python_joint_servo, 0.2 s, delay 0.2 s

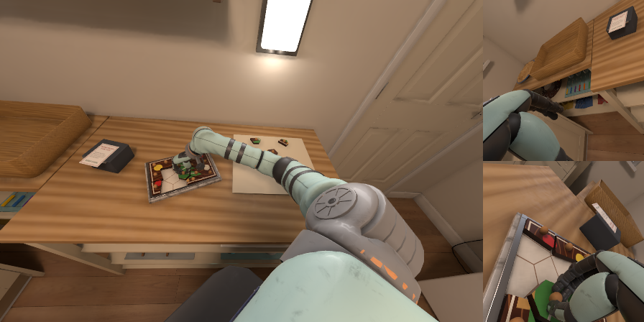R joints 41 42 -29 91 79 -74 10, 555 -192 44, 0 0 -100, 73 69 0, 8, tips 13 30 103, 19 51 105, 6 50 105. L joints -51 93 72 125 111 -76 52, 375 417 302, 0 0 -100, -100 0 0, 81, tips 13 10 103, 18 -89 104, 3 -90 105. Torso joints 234. Base. Head -42 42. Camera 125 -56 578, 46 -50 -73, -67 -74 9
right.servo_j([0.708, 0.741, -0.505, 1.582, 1.387, -1.292, 0.172])
right.gripper.move(0.008)
right.move_thumb(0.013, 0.030, 0.103)
right.move_index(0.019, 0.051, 0.105)
right.move_middle(0.006, 0.050, 0.105)
left.servo_j([-0.889, 1.622, 1.260, 2.179, 1.932, -1.334, 0.901])
left.gripper.move(0.081)
left.move_thumb(0.013, 0.010, 0.103)
left.move_index(0.018, -0.089, 0.104)
left.move_middle(0.003, -0.090, 0.105)
torso.move(0.234)
base.move(0.000, 0.000, 0.000)
head.move(-0.737, 0.727)

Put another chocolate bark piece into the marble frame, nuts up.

right.servo_j([0.696, 0.741, -0.503, 1.570, 1.384, -1.274, 0.148])
right.gripper.move(0.000)
right.move_thumb(0.013, 0.037, 0.101)
right.move_index(0.019, 0.048, 0.103)
right.move_middle(0.005, 0.047, 0.103)
head.move(-0.736, 0.727)
